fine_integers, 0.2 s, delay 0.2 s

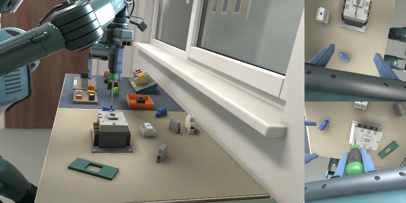R 412 13 241, 0 0 -100, 49 -87 0, 29. L 385 144 173, 3 -46 -89, -100 -8 1, 96. Base. Camera 377 -850 402, 19 94 -29, 98 -16 12
41222,1265,24080,-30361,-7974,-7,2869,38512,14409,17348,20369,-18738,4938,9552,0,0,0

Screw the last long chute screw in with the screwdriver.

41048,1403,23135,-31343,-1535,-24,0,38511,14415,17353,20370,-18735,4940,9552,-4,-2,0
